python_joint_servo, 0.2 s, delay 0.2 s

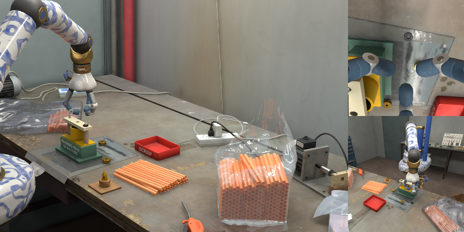R joints -27 46 5 75 -4 59 56, 552 279 107, 1 0 -100, 91 -41 1, 27, tips 0 -22 132, 18 11 132, -19 11 132. Torso joints 480. Base. Camera -387 -1312 718, 61 72 -32, 77 -64 2
arm.servo_j([-0.468, 0.797, 0.082, 1.305, -0.071, 1.036, 0.984])
arm.gripper.move(0.027)
arm.move_thumb(0.000, -0.022, 0.132)
arm.move_index(0.018, 0.011, 0.132)
arm.move_middle(-0.019, 0.011, 0.132)
torso.move(0.480)
base.move(0.000, 0.000, 0.000)

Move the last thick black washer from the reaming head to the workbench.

arm.servo_j([-0.275, 0.560, 0.211, 1.601, -0.133, 0.994, 0.397])
arm.move_middle(-0.018, 0.011, 0.132)
